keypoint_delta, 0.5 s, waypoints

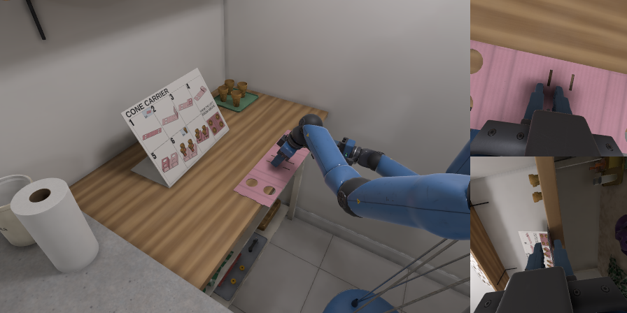R 375 728 972, -84 0 54, 0 100 0, 20. L 161 711 834, -39 89 23, 52 0 86, 20. Base. Camera 1591, 0 64 77, 100 0 0

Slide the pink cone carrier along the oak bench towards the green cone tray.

R501501502500500500500500500 L504504507500501501500501501 B500500500
